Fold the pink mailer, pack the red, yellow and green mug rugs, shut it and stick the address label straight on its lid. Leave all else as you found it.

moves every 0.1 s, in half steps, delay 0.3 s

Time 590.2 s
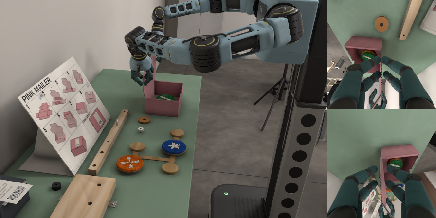C526 R495621650493589454596495474017t519485631i519518631m481516631r481484631e573557689 L484621578507589546400505506001t519508632i519490631m481492631r481511632e536569499

R530500481500558508500i500494500m500500499r500505500 L534500506504440509500t500476487i500531480m500534479r500473481
R530502479498558509500i500494500m500501500r500505500 L533502509504440509500t500476486i500530480m500535477r500471479
R530502477498558509500t500501500i500494500r500505500 L533502511504438507500
R527502475496560509500t500509496i500488494m500485494r500511494 L532504513506438507500
R525504474496560509500t500518492i500478486m500472486r500522486 L530504516508438508500
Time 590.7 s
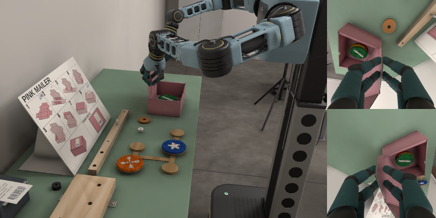C526 R502621647467588467574502433008t519484631i519509631m481512631r481491631e588553698 L492621578478588542409497459000t519507631i519494630m481492631r481505630e541569487

R520504473496560509500t500525488i500472479m500465478r500529479 L527504518508440508500
R518504473496560509500t500521489i500477482r500528479 L525506521508440508500
R514504472494560510500t500520490m500469480r500529479 L523506521508440508500
R512504471494560512500e465516483 L522506524508438508500
R509504469492558512500r500528480 L520506524510438510500
